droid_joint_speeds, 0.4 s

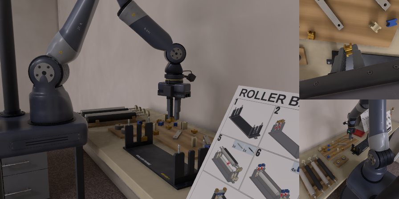R joints 26 37 94 0 49 -49, 447 -191 112, 0 0 -100, 39 -92 0, 16. Torso joints 496. Base. Camera -94 -979 337, 48 86 -17, 87 -49 0

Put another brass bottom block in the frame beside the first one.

[0.09, -0.54, 0.54, -0.01, 0.01, 0.51, 0.92, 0.000, 0.000, 0.000, 0.000]
